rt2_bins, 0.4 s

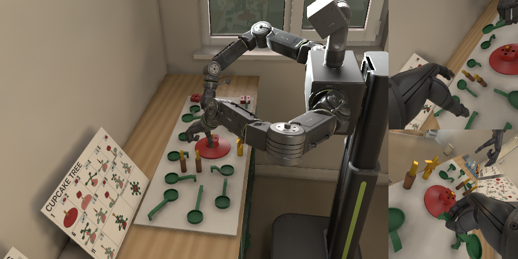R 526 -112 119, 5 -1 -100, 0 100 -1, 7, tips 13 29 104, 20 48 105, 5 49 105, -8 35 47, -18 35 42. L 503 220 212, 0 0 -100, -94 34 0, 76, tips 13 5 104, 20 -84 105, 5 -84 105, -9 -34 56, -18 -33 50. Base. Camera 249 1221 991, 22 -79 -57, -97 -21 -8

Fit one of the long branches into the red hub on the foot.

0 137 187 125 128 127 128 255 128 128 128 128 128 128 128 128 128 128 128 128 128 128 128 128 129 128 128 128 128 14 128 128 128 128 128 128 128 128 128 128 128 128 128 128 128 128 128 128
